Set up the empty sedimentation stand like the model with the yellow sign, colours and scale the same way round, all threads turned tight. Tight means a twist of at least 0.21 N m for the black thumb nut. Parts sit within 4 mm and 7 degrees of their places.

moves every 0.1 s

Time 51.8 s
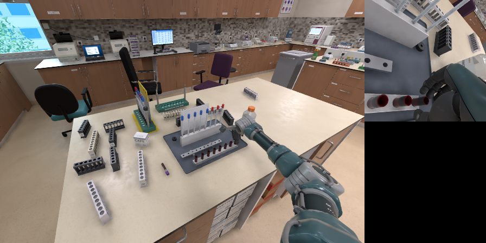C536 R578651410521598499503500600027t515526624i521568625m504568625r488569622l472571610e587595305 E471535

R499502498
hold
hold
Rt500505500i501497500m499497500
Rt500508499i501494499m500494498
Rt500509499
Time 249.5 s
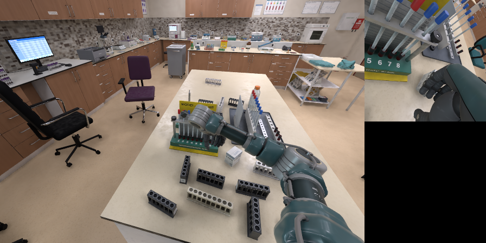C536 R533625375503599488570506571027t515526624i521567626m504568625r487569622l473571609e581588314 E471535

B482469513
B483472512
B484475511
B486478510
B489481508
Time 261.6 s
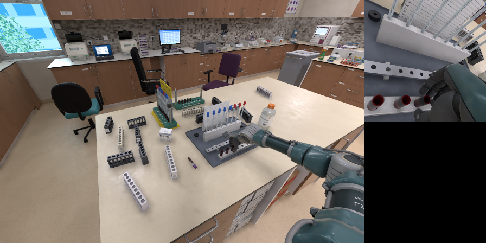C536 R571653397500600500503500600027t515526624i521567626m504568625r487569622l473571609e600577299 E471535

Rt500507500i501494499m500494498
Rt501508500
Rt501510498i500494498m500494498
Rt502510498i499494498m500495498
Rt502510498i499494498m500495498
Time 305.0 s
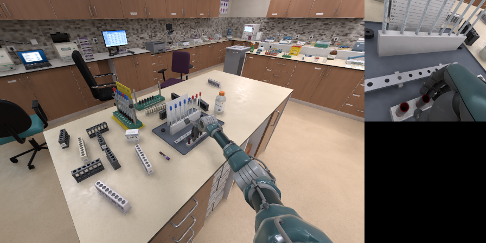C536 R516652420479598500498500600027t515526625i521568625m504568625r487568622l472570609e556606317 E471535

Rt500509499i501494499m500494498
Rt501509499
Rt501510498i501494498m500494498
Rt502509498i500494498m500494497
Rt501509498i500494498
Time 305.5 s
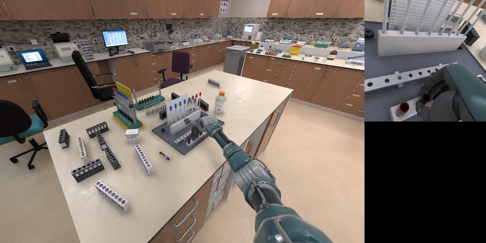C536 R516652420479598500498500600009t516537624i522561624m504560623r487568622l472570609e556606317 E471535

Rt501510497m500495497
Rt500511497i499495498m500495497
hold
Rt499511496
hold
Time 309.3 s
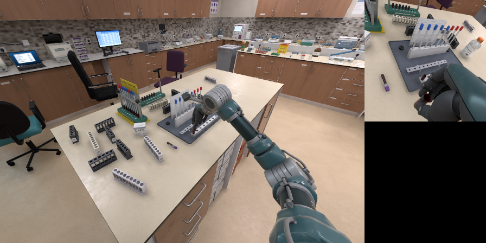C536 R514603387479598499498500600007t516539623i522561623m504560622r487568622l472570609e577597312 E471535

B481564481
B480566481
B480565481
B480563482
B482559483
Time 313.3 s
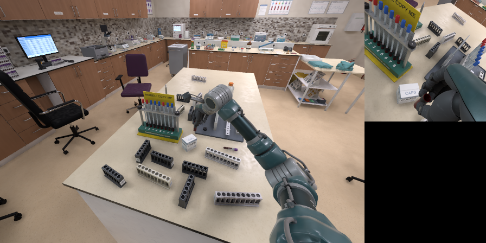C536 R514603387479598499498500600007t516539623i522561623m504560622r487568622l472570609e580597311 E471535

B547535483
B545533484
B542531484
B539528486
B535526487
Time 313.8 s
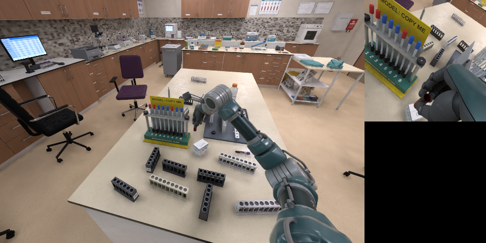C536 R515603387479598499498500600007t516539623i522561623m504560622r487568622l472570609e580597311 E471535

B532524488
B528522489
B525519491
B521515493
B517512494
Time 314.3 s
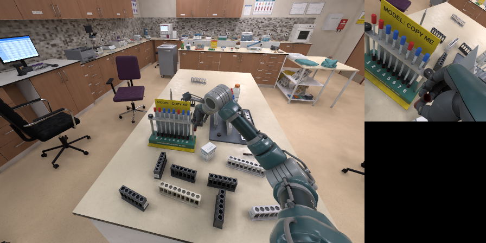C536 R515603387479598499498500600007t516539623i522561623m504560622r487568622l472570609e579597311 E471535

B512509496
B508506497
B504503498
B502503499
B502505498
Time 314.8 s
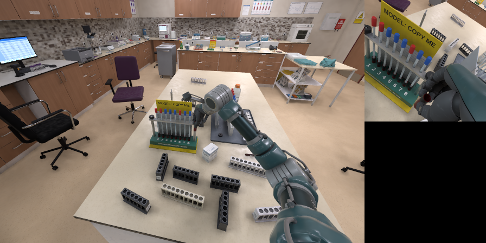C536 R514603387479598499498500600007t516539623i522561623m504560622r487568622l472570609e578597312 E471535

B505510496
B509516494
B513522493
B516527492
B518532490
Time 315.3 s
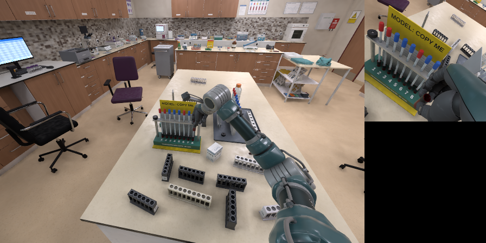C536 R513603387479598499498500600007t516539623i522561623m504560622r487568622l472570609e578597312 E471535

B520536488
B522539486
B525543485
B527547483
B529551482
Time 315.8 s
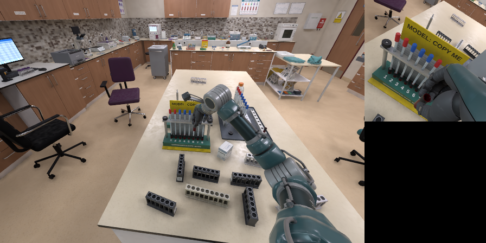C536 R514603387479598499498500600007t516539623i522561623m504560622r487568622l472570609e579597313 E471535

B531554481
B532557481
B534559480
B535561479
B536562478
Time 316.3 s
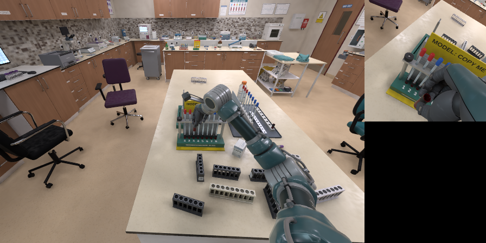C536 R514603387479598499498500600007t516539623i522561623m504560622r487568622l472570609e580597313 E471535

B537564478
B537565478
B538565477
B538565477
B537564477
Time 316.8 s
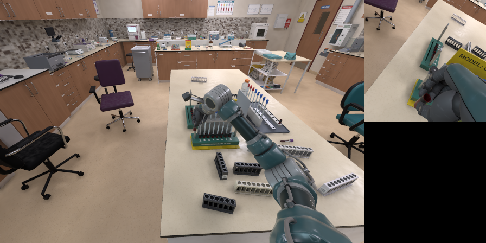C536 R514603387479598499498500600007t516539623i522561623m504560622r487568622l472570609e581597313 E471535

B536564478
B536562479
B536561479
B534559479
B532557480
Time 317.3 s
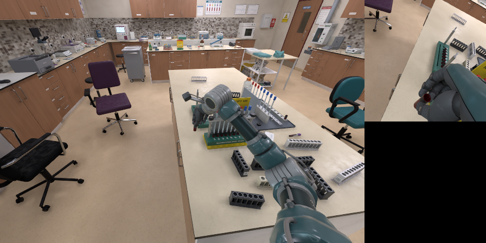C536 R514603387479598499498500600007t516539623i522561623m504560622r487568622l472570609e581597313 E471535

B531554482
B529551483
B527547483
B525543484
B523539486
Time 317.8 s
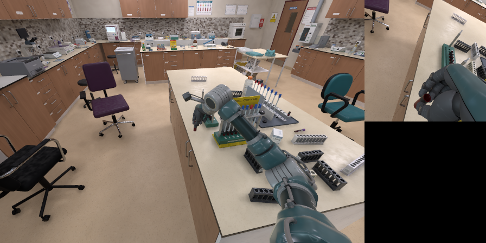C536 R515603387479598499498500600007t516539623i522561623m504560622r487568622l472570609e580597312 E471535

B520535488
B517531490
B514527491
B511522493
B509516494
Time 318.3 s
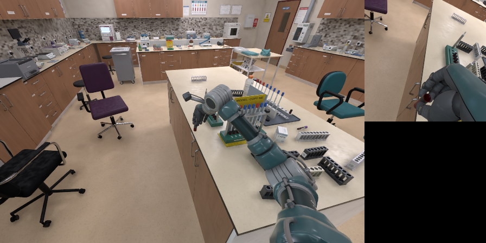C536 R515603387479598499498500600007t516539623i522561623m504560622r487568622l472570609e579597312 E471535

B506510496
B504505498
hold
B504500499
B509500497
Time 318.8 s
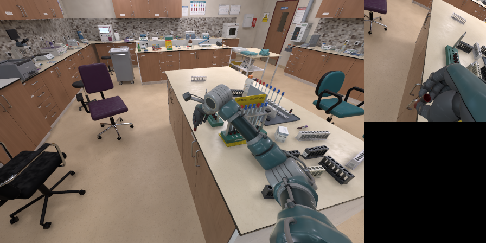C536 R514603387479598499498500600007t516539623i522561623m504560622r487568622l472570609e577597312 E471535

B516500495
B521500494
B526500493
B530500492
B534500490
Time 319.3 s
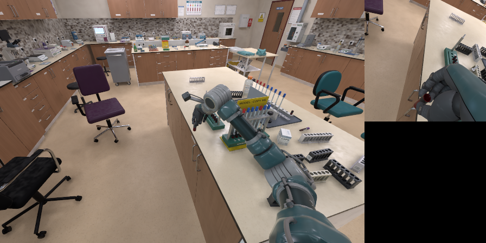C536 R514603388479598499498500600007t516539623i522561623m504560622r487568622l472570609e578597311 E471535

B538500489
B541499488
B545499487
B548499486
B550499485
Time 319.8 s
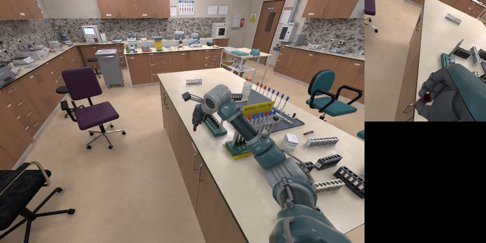C536 R514603387479598499498500600007t516539623i522561623m504560622r487568622l472570609e578597310 E471535

B552499485
B554499485
B555499484
B555499484
B555499484
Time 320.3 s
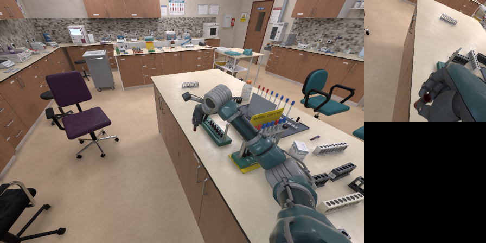C536 R514603387479598499498500600007t516539623i522561623m504560622r487568622l472570609e578597310 E471535

B555499484
B554499484
B553499485
B551499485
B549500486
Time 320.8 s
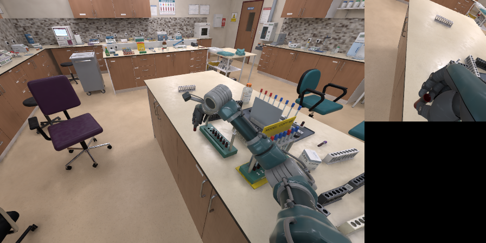C536 R514603387479598499498500600007t516539623i522561623m504560622r487568622l472570609e578597310 E471535

B546500486
B543499488
B539499489
B536500490
B531500490
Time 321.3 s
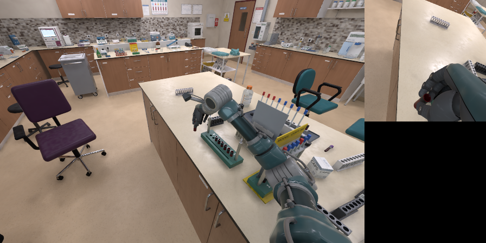C536 R514603387479598499498500600007t516539623i522561623m504560622r487568622l472570609e578597310 E471535

B527500492
B522500494
B517500495
B512499496
B507500498
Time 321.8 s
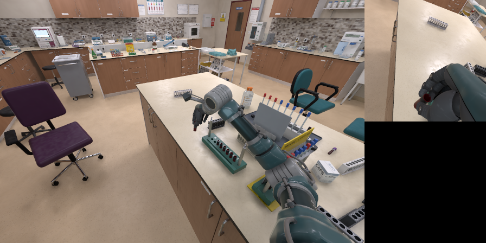C536 R514603387479598499498500600007t516539623i522561623m504560622r487568622l472570609e578597311 E471535

hold
hold
hold
hold
hold
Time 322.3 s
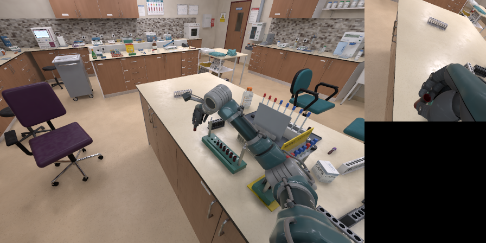C536 R514603387479598499498500600007t516539623i522561623m504560622r487568622l472570609e577597312 E471535

R505503504500504500500
R511506509500509499500
R517510515500513499500
R520512520500516498500
R525516525499520498500
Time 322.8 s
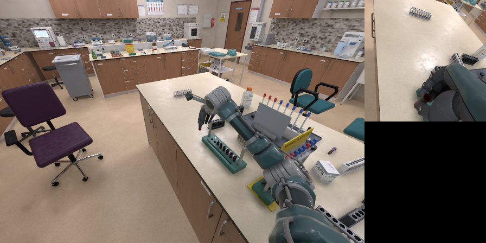C536 R522608396481598503519501598007t516539623i522561623m504560622r487568622l472570609e576598312 E471535

R528518528499524498500
R530519530499525498500
R530519530500524497500
R530521529500524497500
R528525527500523497500
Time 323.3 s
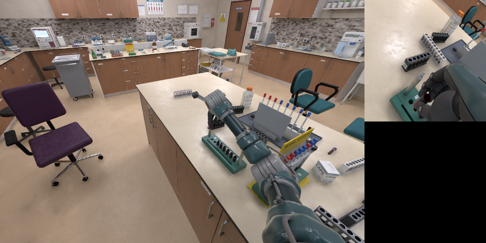C536 R539620413487599508560501580007t516539623i522561623m504560622r487568622l472570609e569598317 E471535

R523532522500519498500
R516538515500514498500
R509540507
R503538501
R500531498501501500500
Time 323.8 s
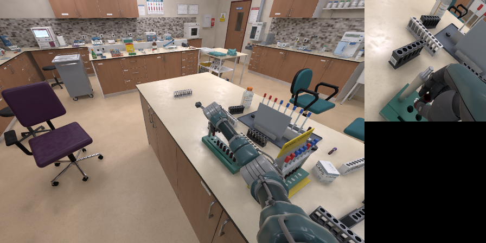C536 R545639419490599509572500569007t516539623i522561623m504560622r487568622l472570609e561601318 E471535

R499523497
R499512498
hold
hold
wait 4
R500498498
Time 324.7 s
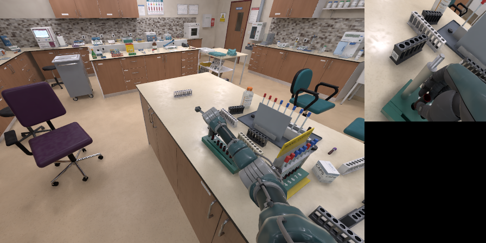C536 R545644419490599510573500569007t516539623i522561623m504560622r487568622l472570609e560603317 E471535

hold
hold
hold
R499499498501499500500
R499500498504499502500
R499501498e507501496
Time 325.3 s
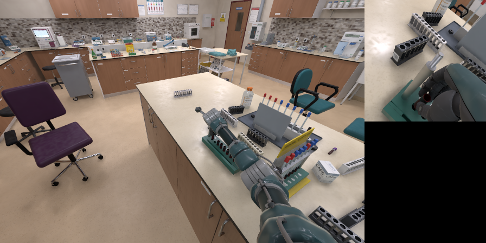C536 R545644419489598513572499570007t516539623i522561623m504560622r487568622l472570609e562604316 E471535

R499503498502500501500
R499504498
R499505498
R499505498
R499505498
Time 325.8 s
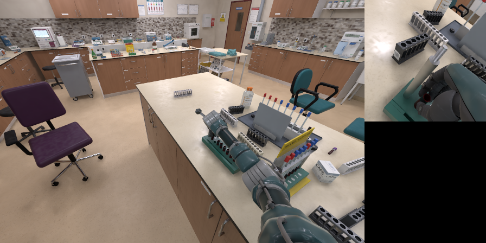C536 R544647419488598514572499570007t516539623i522561623m504560622r487568622l472570609e563605315 E471535

R500504498
R500504498
R500505498
R499505498
hold
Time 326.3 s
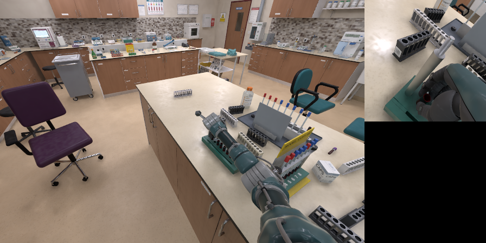C536 R544650419488598514572499570007t516539623i522561623m504560622r487568622l472570609e562605315 E471535

R500500498
hold
hold
Rt500508497i500496499m500496498
R500497498t500503499i500498499m500498499
R500496498t500499500i500501500m500501500
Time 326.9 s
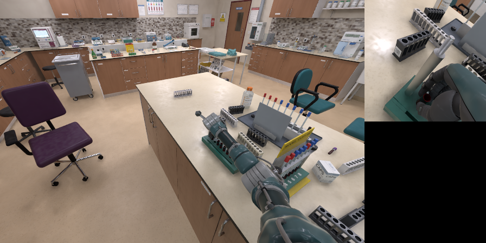C536 R544650419488598514572499570007t516538624i522561623m503560622r487568622l472570609e562606315 E471535

R499495499t500499500i500501500r500502500l500502500
R499493499t500498500i500502500m500503500r500503500l500503500
R499489497t500498500i500502500m500503500r500504500l500504500
R498480489t500497500i500504500m500504500r500503500l500503500
R496471479t500493500i500504501m500504501r500501500l500501500
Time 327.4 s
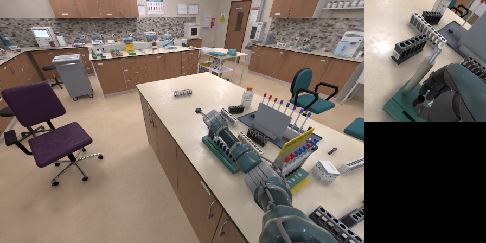C536 R544643416488598514572499569015t516535624i522565624m503564622r487572622l472574609e564605314 E471535

R495464471t500492500i499503501m500503502r500498500l500498500
R493460466m500502502r500496500l500497500
R492459463t499496501i499500501m501502502l500497500
R492459463l500498500e519491493
R492460463t500498501i500500501
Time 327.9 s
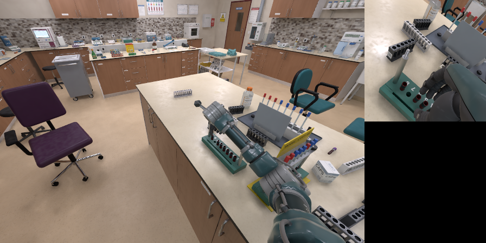C536 R541623399488598515572498569026t515527625i521567625m504567625r487568622l472571609e575604310 E471535

R492460464t500499500
R493467469
R495474476
R497486486
R499495494
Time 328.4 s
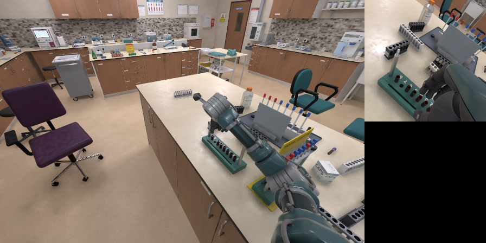C536 R538610387488598514572499569027t515526624i521567626m504568625r487568622l472571609e579600309 E471535

hold
hold
hold
hold
B496500501
B489500504
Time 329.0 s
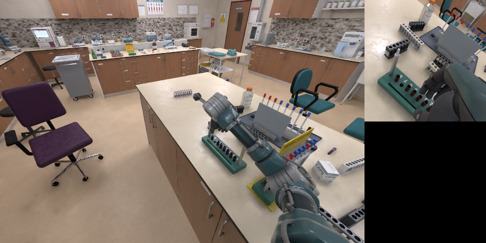C536 R538610387488598513572499569027t515526624i521567626m504568625r487568622l472571609e579600309 E471535

B480499506
R501497496501500500500 B472499509
R501498496 B464498511
B458498513
B452498515
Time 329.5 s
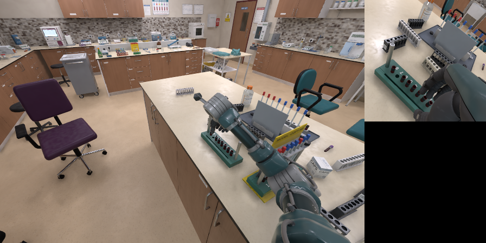C536 R539610386488598514572499569027t515526624i521567626m504568625r487568622l472571609e580600308 E471535

B447498517
B442497518
B438497519
B435497521
B433497522
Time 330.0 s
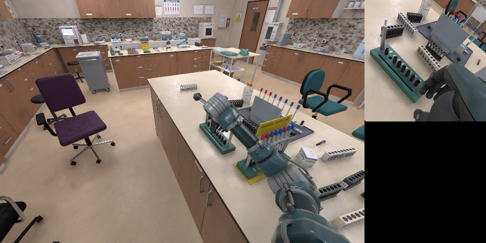C536 R539610387488598514572499569027t515526624i521567626m504568625r487568622l472571609e579600309 E471535

B431496522
B431496521
B432497521
B435497521
B437497520
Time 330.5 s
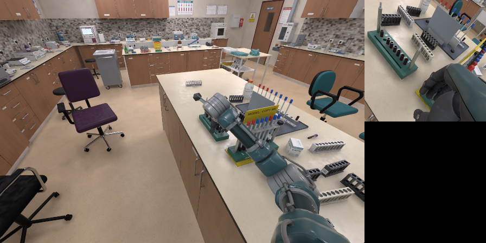C536 R538610387488598514572499569027t515526624i521567626m504568625r487568622l472571609e578600309 E471535

B441497519
B445497517
B451497516
B457498514
B463499512
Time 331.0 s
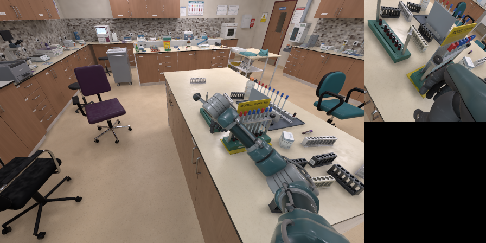C536 R538610388488598514572499569027t515526624i521567626m504568625r487568622l472571609e578601310 E471535

B470499509
B478499507
B486500504
hold
B499499501
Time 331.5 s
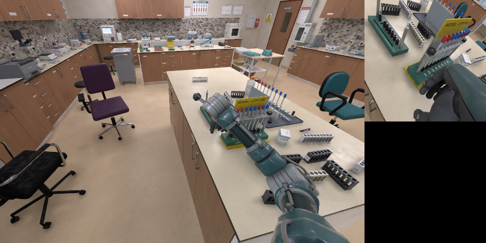C536 R538610387488598514572499569027t515526624i521567626m504568625r487568622l472571609e578601310 E471535

B499496502
B496492503
B493489503
B492486504
B490483506
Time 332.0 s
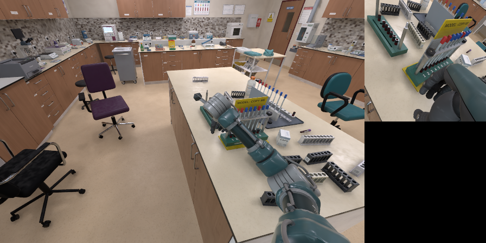C536 R539610387488598514572499569027t515526624i521567626m504568625r487568622l472571609e579600309 E471535

B489480507
B487477508
B486475508
B485472509
B483469510
